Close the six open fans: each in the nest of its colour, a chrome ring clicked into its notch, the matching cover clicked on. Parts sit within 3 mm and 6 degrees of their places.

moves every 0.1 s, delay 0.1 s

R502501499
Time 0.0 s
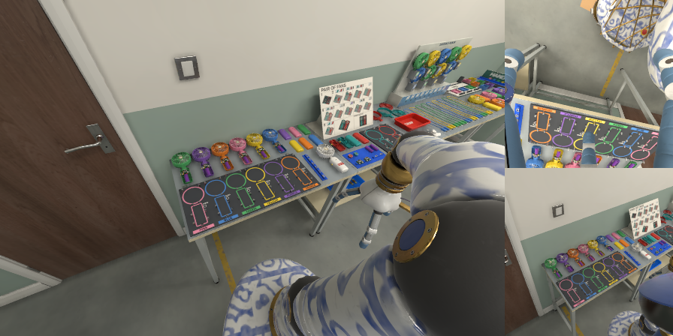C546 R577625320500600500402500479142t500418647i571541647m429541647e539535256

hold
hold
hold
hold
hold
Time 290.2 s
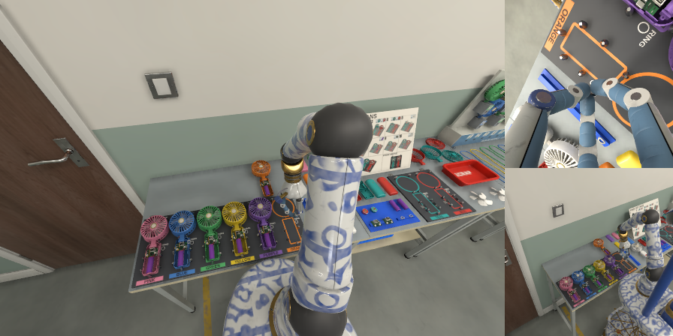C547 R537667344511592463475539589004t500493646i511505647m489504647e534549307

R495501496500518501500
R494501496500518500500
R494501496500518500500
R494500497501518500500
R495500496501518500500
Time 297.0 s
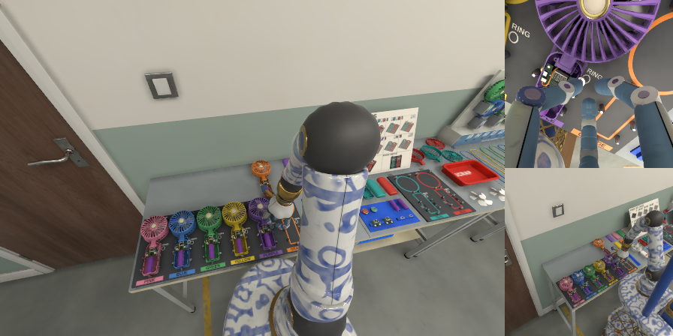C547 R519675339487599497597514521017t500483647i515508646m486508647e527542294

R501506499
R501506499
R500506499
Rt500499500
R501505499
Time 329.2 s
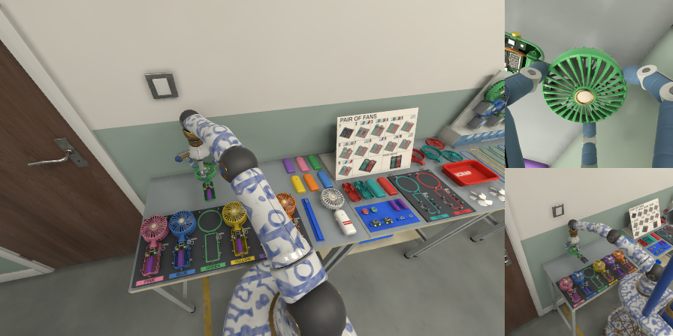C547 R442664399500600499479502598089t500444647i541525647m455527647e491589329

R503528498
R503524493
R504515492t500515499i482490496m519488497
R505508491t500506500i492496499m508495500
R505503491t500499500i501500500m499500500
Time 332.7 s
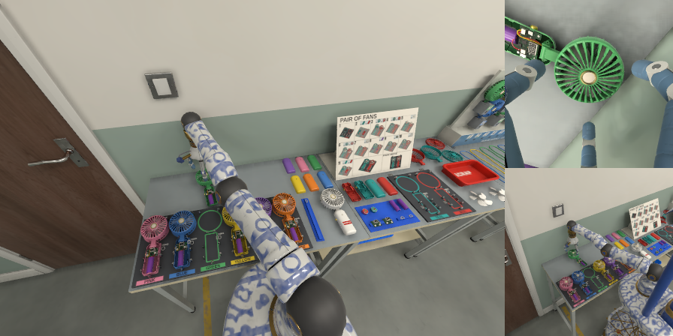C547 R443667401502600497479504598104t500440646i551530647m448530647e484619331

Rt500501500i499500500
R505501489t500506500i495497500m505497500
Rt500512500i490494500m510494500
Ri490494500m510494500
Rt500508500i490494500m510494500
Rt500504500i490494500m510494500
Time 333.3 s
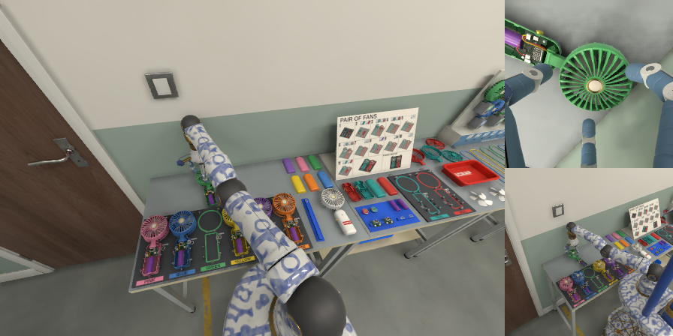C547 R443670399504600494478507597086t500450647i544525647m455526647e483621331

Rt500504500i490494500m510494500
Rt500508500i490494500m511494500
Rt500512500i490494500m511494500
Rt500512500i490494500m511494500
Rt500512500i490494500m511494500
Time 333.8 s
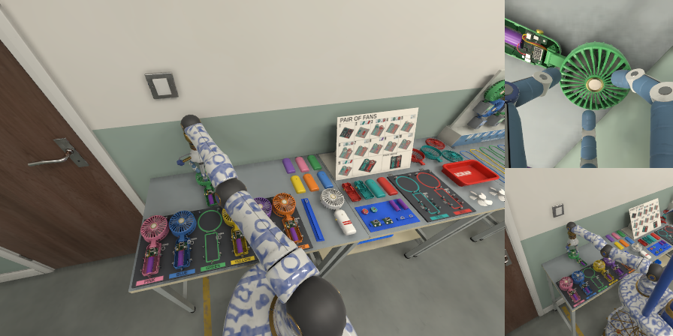C547 R443670399503600494478507597058t500460647i530517647m469518647e483621331

Rt500512500i489494500m511494500
Rt500512500i490494500m510494500
Rt500512500i495497500m505497500
Rt500505500i496498500m504497500
Rt500505500i498499500
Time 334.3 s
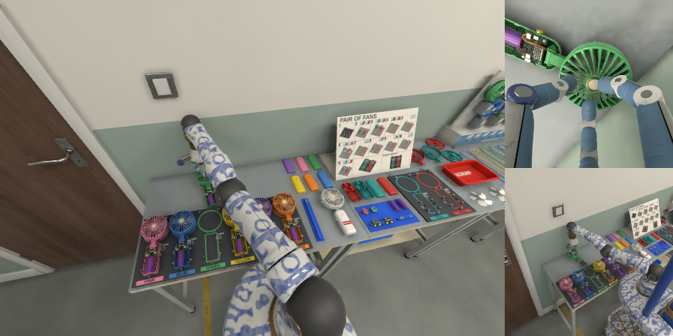C547 R443670399503600494478507597024t500478647i516509647m483510647e483621331

Rt500503499i495497498m506497498
Rt500503500i499499500m501500500
R502490496
R501489496
R500492492502500501500
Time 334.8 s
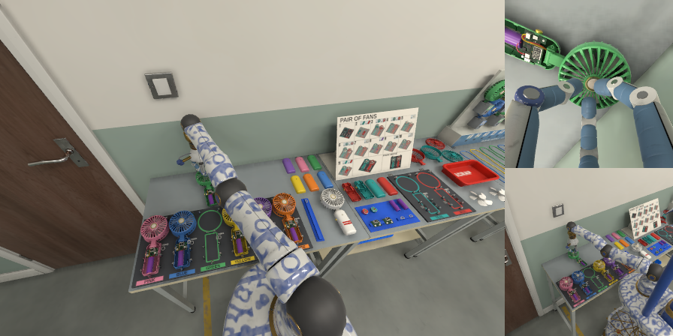C547 R443668400503600495479505598016t500483646i514508646m487508647e483620331

R500498486500499500500
R497467504508502506500e510458500
R492473497508500506500e512432497
R502509466497497498500e509448492
R504516461495497496500
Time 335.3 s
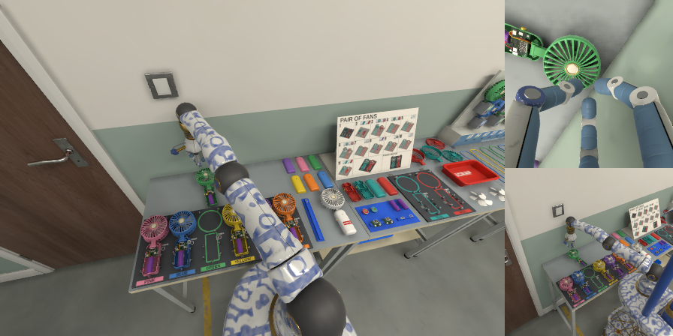C547 R437658403497600504479496598017t500484647i514508647m486508647e486598329

R503500472
R505492472500500501500
R507493470
R510494467
R514496464
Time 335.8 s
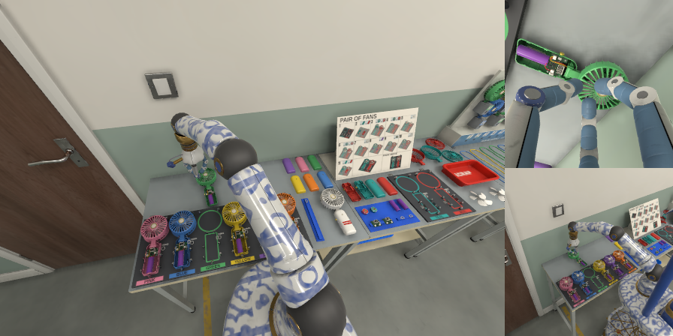C547 R439659386499600500476500597017t500484647i514508647m486508647e491575321

R517497463
R518498464500501500500
R519499465
R518500467499501499500
R517501471
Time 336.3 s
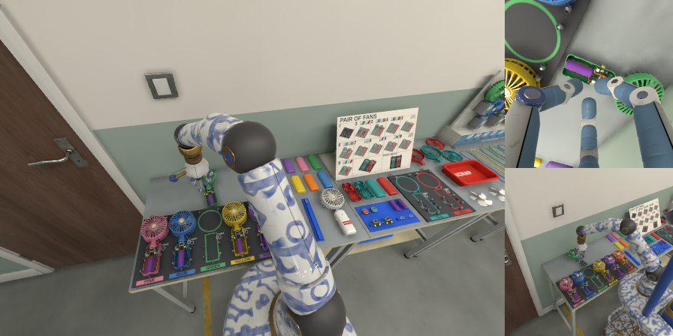C547 R448657367499600501477499597017t500484647i514508647m486508647e499557308

R514501476499501500500
R511501482
R507501488
hold
R501500498
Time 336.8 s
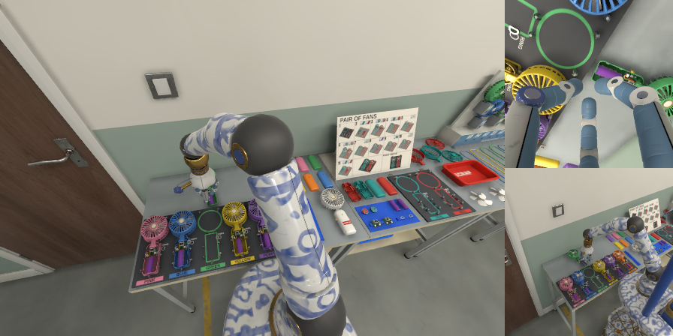C547 R454657356499600500479500598017t500484647i514508647m486508647e503550301

hold
hold
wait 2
R500501498
R500503498
R500504498
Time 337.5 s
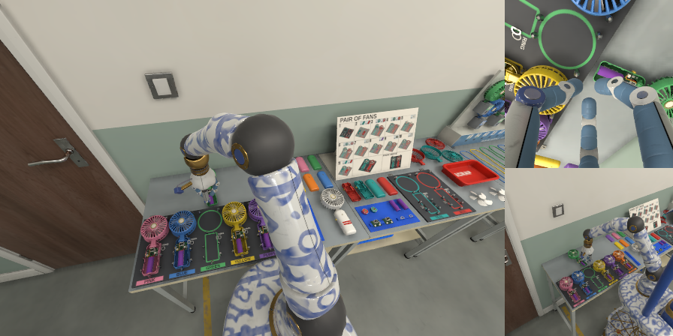C547 R454658356500600500479500598017t500484647i514508647m486508647e503550301

hold
hold
R503501493499506501500
R505503489498513502500
R506503488498516503500
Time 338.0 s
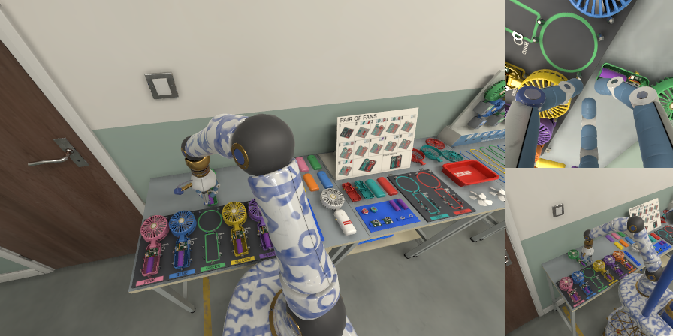C547 R455659354499600499485501599017t500484647i514508647m486508647e503550301

R506503488497517504500
R506502488497518504500
R505502488497518504500
R505502488497518505500
R505503489497518505500
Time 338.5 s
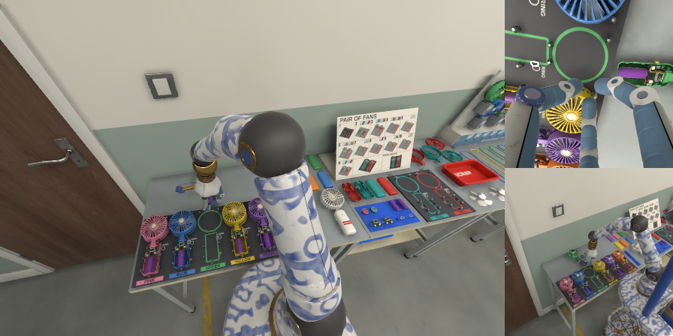C547 R457660349492600495514506599017t500484647i514508647m486508647e506547298

R505503489497517504500
R505503489497517504500
R505502489497518504500
R505502489497518504500
R505502490497517504500
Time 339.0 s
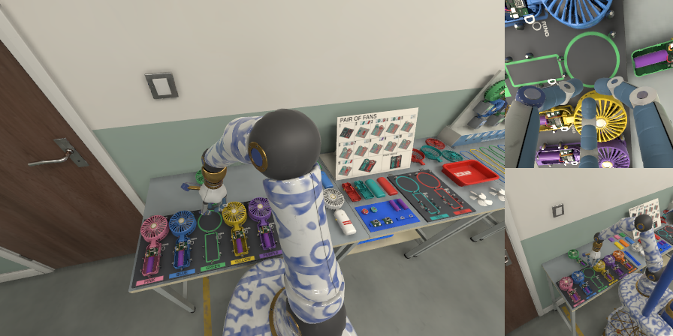C547 R460661343481598494548514586017t500484647i514508647m486508647e510545295

R505502490497517504500
R504502490497517504500
R504502490497518504500
R504503489497518504500
R505503489497518504500
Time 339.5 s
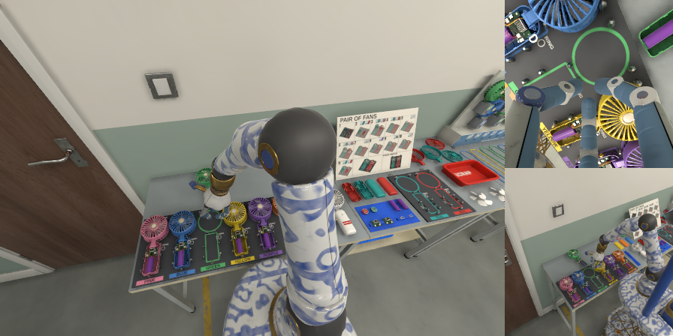C547 R462662339473596496573523565017t500484647i514508647m486508647e513542291

R505503490497518504500
R504503490497517504500
R504503489497517504500
R504503489497518504500
R504504490497517504500
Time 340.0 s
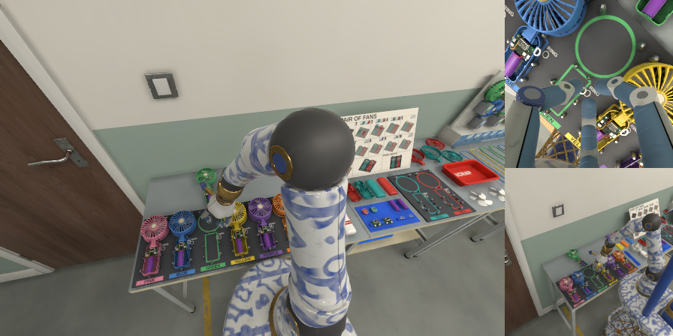C547 R464663334466594501588532535017t500484647i514508647m486508647e516540287

R504505490497517505500
R505505489497518505500
R505505489497518504500
R504506489497517504500
R503507489497517504500
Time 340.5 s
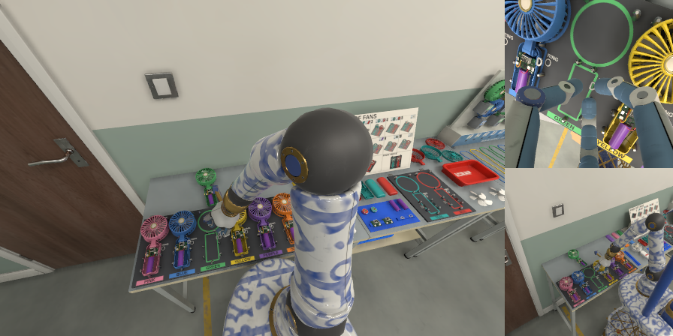C547 R466665329460591509592540503017t500484647i514508647m486508647e519539285

R504509488497518504500
R504511488496518504500e501506518
R503512490496516504500e494507517
R501510493498511502500e492507517
Re495506516
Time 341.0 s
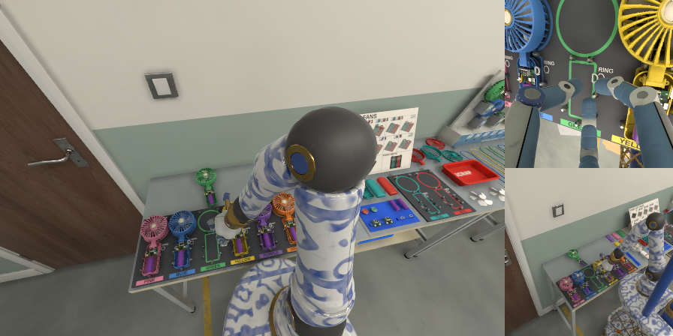C547 R468669325458589515585545472017t500484647i514508647m486508647e521539286

R500503498
hold
hold
R496506496499499499500
R493510495498498497500
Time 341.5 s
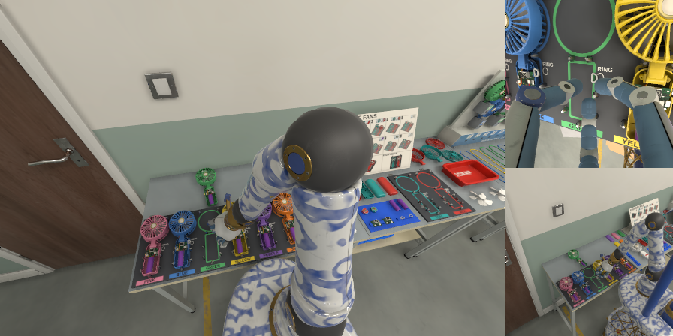C547 R468670325458590516585544471017t500484647i514508647m486508647e520539286

R491513495497497495500
R491515495498497495500e499516537
R494517495499498496500e507520543
R496514495500499499500e522524549
Re521519538
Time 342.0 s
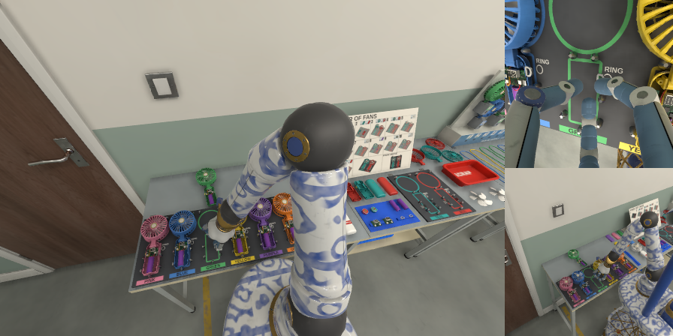C547 R464676323465593511589536473017t500484647i514508647m486508647e521543297

R500503497
hold
hold
R501504496
R501506495
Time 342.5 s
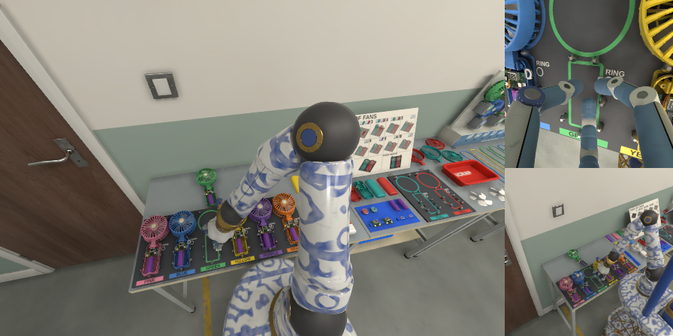C547 R463676323464593511589537473017t500484647i514508647m486508647e527547304

R500508496
hold
R501505496
R501504496
R501504497
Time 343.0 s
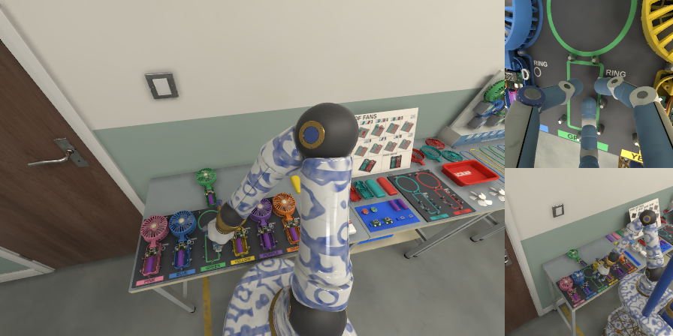C547 R463678323464593511589538473017t500484647i514508647m486508647e529549308

hold
hold
Ri500501500
hold
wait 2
Ri501501500
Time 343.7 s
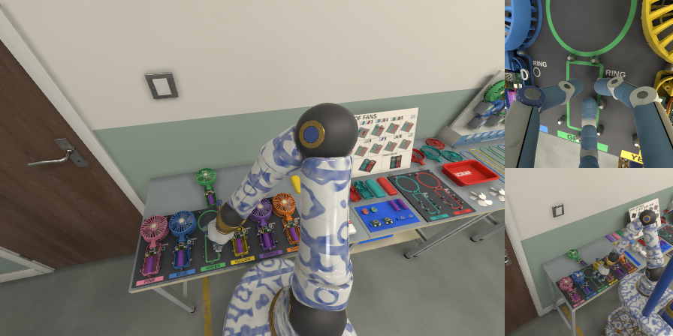C547 R463678323464593511589538473017t500484647i514508647m486508647e529550308

hold
R501502497
hold
R502502497
R503502497
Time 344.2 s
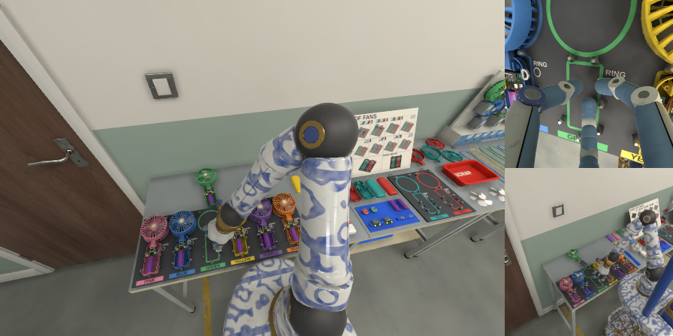C547 R463678323464593511589538473017t500484647i515509647m486508647e529549308

R503503496
R502504496
R501504497
R501504497
hold
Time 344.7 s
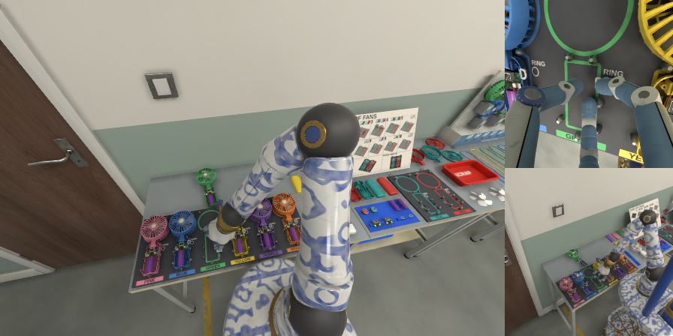C547 R463678323464593511589538473017t500484647i515509646m486508647e529550308

Ri500500501
Ri500500501
hold
hold
Ri501501501
Ri501502501
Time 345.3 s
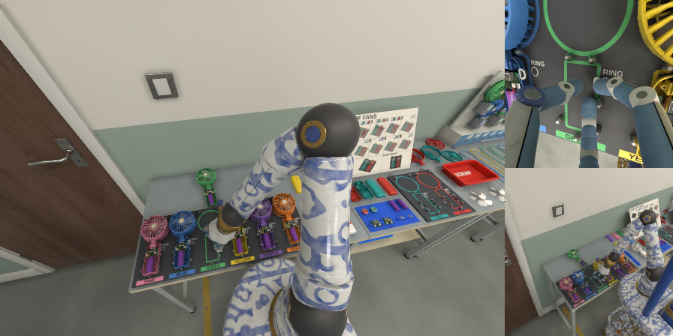C547 R463678323464593511589538473016t500484647i513507646m486508647e530550308

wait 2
Ri502503501
R500502496
R499502495
R499502495
R499503495
R498503495
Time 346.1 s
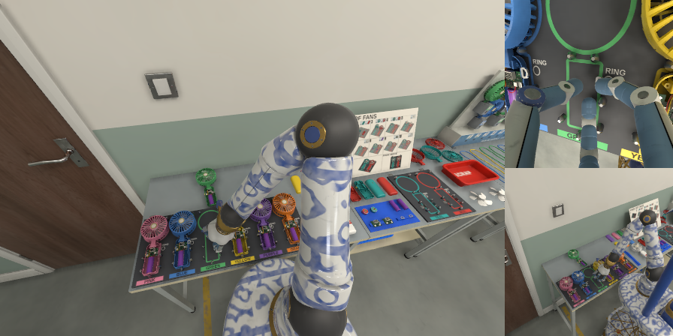C547 R463678323464593511589538473017t500484647i515509647m486508647e529549308

R498503494
R498503494i501501500
R498502494
R498502494
R498502494
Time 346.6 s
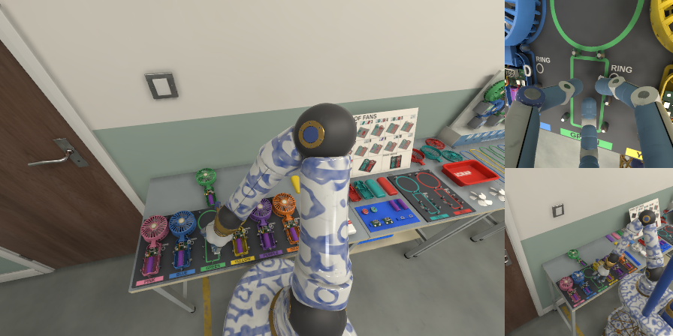C547 R461678321464593511589538473018t500484647i515509647m486508647e528550309

R498503494i499499500
R498502494
R499500495
R502498497
R508498498500495500500
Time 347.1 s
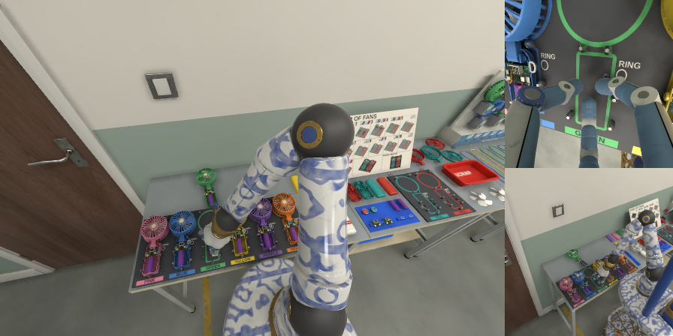C547 R460677319464593511589538473017t500484647i515509647m486508647e527550308

R513500497499489501500
R515502497500487501500e483493487
R514502498500489501500e477495486
R508502497501493501500e482499495
hold
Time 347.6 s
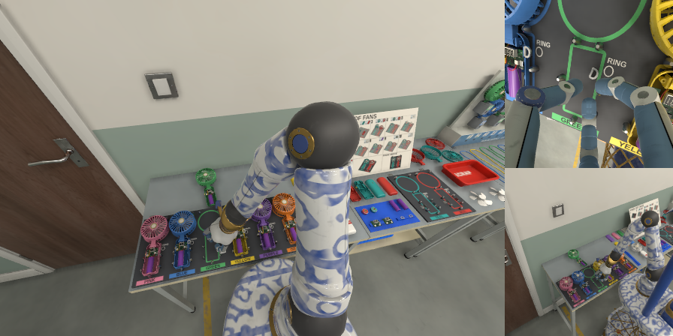C547 R466675320462592504592538488017t500484647i514509647m486508647e522543297

hold
R501504497
hold
hold
hold
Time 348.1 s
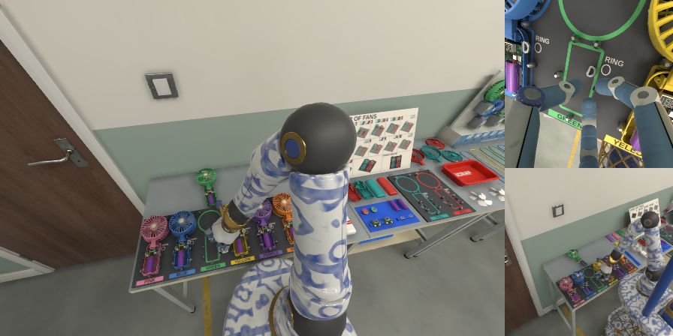C547 R466675320461592504592539491017t500484647i514509647m486508647e521543295

hold
R500503497
R498503499500499501500
R497503500500498501500
R497503501500498500500
R496503501500498500500
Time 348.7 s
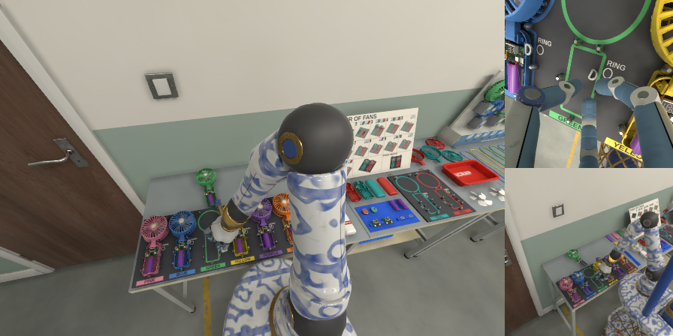C547 R465675321461592503592539492017t500484647i514509647m486508647e520543295

R496502501500498500500
R497501501501498501500
R497501501501497501500
R497502501500497500500
R496502501500498500500
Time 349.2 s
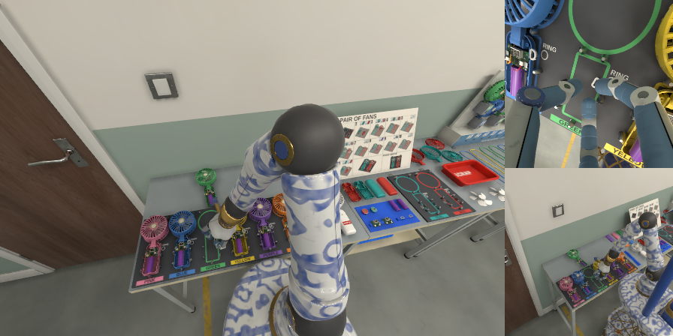C547 R463675323461592501592539497017t500484647i514509647m486508647e517543296

R496503501500498500500
R498504501500498500500
R499506500
R500506499500499501500
R501505498
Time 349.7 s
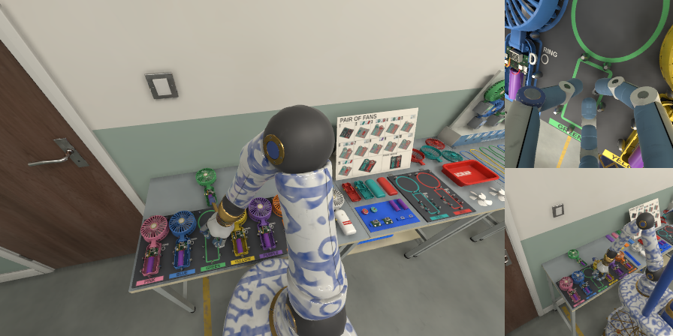C547 R462677324461592500592539500017t500484647i514509647m486508647e515545297

R501504498
R500503498
R500503498
R501503498
R501503497
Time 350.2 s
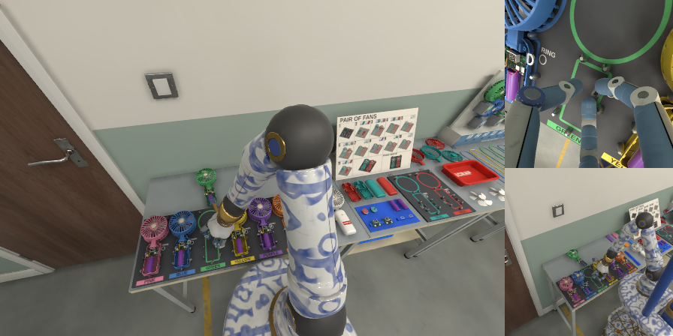C547 R462678324461592499592539500017t500484647i514509647m486508647e516546299

R501503497
R500503498
R500504498
hold
R501503497
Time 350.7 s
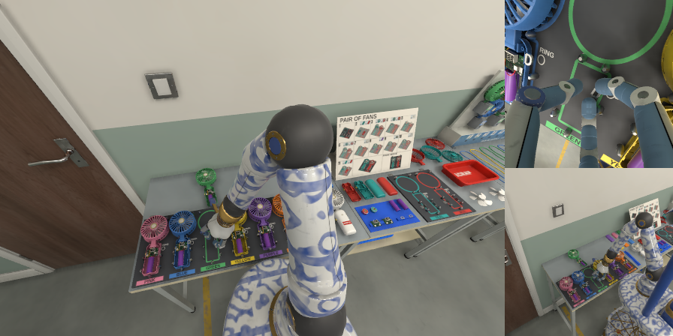C547 R462679324461592499592539500017t500484647i514509647m486508647e516546301

R501503497
hold
R501503498
R501502498
Rm500501500
hold
Rm500501499
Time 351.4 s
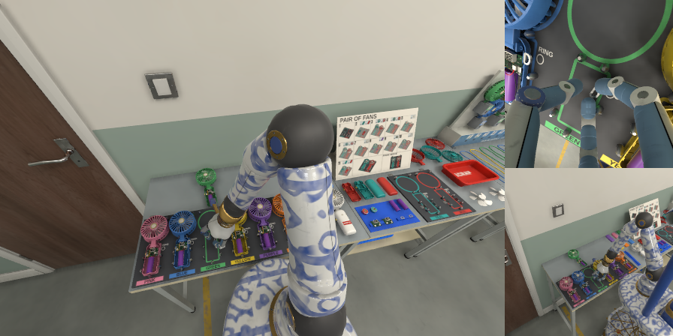C547 R462679324461592499592539500017t500484647i514508647m486508646e516546301

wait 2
R500502497
R500501497
R500502497m500501501
Rt500503500i497498500m501499501
Rt500505500i495497500m503498501
R500502498501499500500t500505500m504497500
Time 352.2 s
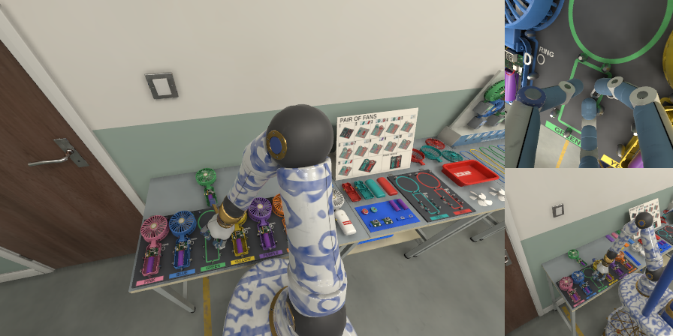C547 R461679324461592499592539500015t500485647i513508647m486508647e516546301

Rt500502499i498499499m503499499
Rt500503499i497498498m504498498
R501502497t500501500i499500500m503499500
hold
Ri498500500m503499500
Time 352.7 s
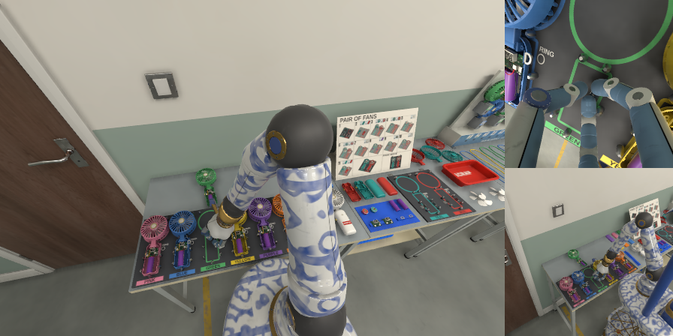C547 R461679324461592500592539501008t500490646i511506647m488506647e516546301

Rm503499499
Ri497500499m503499499
hold
Ri496499499m504499498
hold
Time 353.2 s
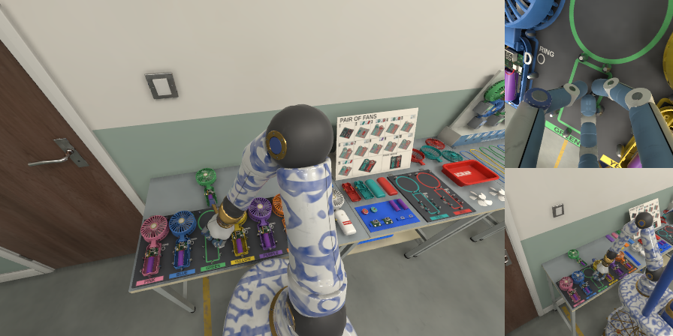C547 R461679324461592500592539501008t500489647i511506647m489506648e516546301

R501501498i496499498
R500501498i495499498m504499498
Rt500503500i496499498m503499499
Rt500505500i497500499m502500499
R500501497t500505500
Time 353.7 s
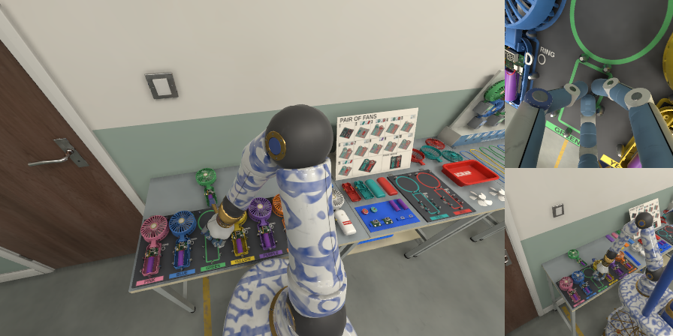C547 R461678324461592500592539501007t500491647i511506647m489505647e516546300

Rt500501500i497499499m503500499
Rt500500499i495498498m505498498
hold
hold
hold
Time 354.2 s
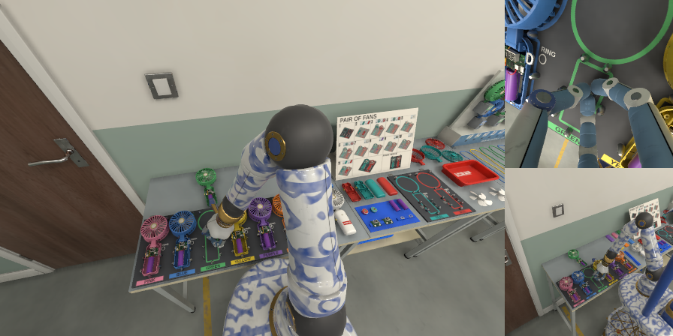C547 R461678324461592500592539501004t500493646i511505647m489504647e516546300

hold
hold
R501497498
R500490498
R495481497500499501500
R488476496500498501500
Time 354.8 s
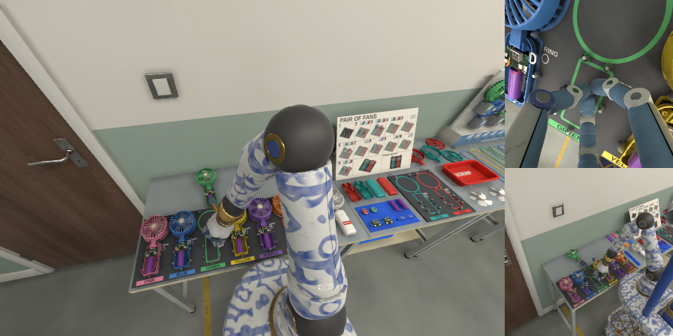C547 R461676324461592500592539501004t500493646i511505647m489504647e515544297

R473481493500496500500
R458489491500495500500
R450497490500494500500
R449499489501494500500
R450500488501494500500
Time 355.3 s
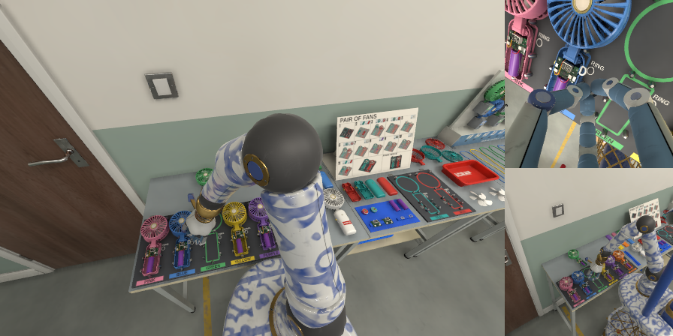C547 R444668321461592496592539509004t500493646i511505647m489504647e507543288

R450501489500494501500
R454503490500495501500
R459505490500496501500
R475509493
R489512497
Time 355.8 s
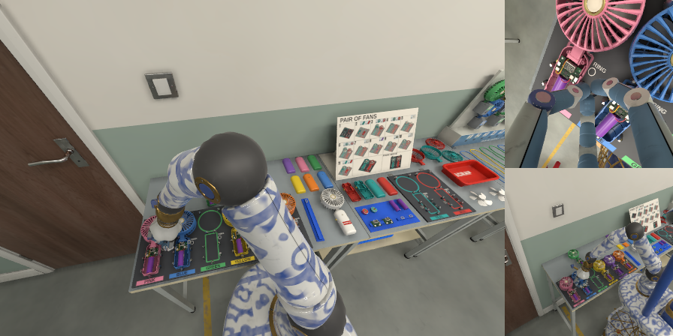C547 R421669316462592493591539517004t500493646i511505647m489504647e491549287

R497509499
hold
hold
hold
R500504499
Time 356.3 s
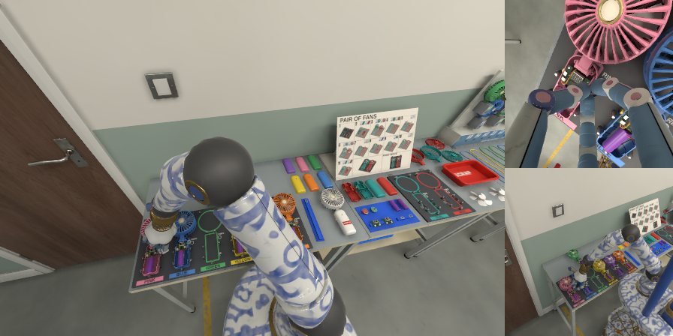C547 R416672315461592493590539518004t500493646i511505647m489504647e488552289

R499507499500500499500
R498507499
R497506499
R498504499
R499503498
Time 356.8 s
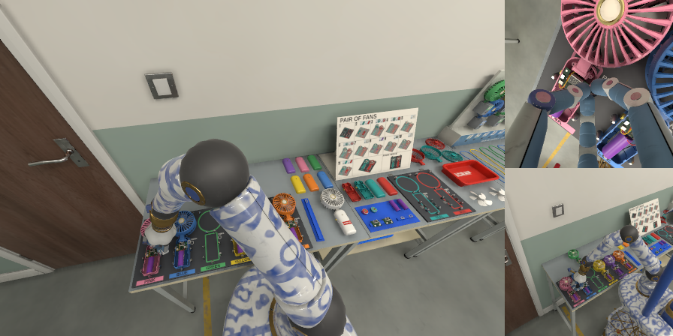C547 R415675315462592492591539518004t500493646i511505647m489504647e486554290

hold
R500501499
R500501499
hold
hold
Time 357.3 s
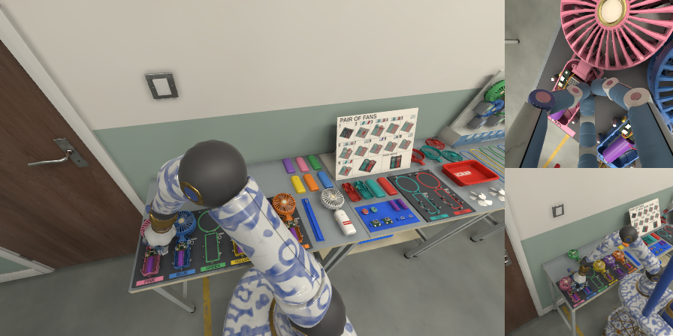C547 R415676315462592492590539518004t500493646i511505647m489504647e485554290

R500501499
R499501499
Rt500498500i497500498m503500498
Rt500494501i501502499m499502499
Rt500491501i503503499m497504499
Rt500492501i503504500m497504500
